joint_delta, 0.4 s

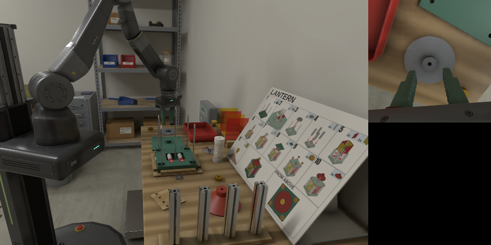R joints -56 44 96 1 40 91, 369 340 50, -1 0 -100, -58 -81 0, 37. Torso joints 479. Base. Camera 688 -660 406, -22 92 -32, 97 24 3

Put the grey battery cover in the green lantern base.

R499511504492486508500 B500500500
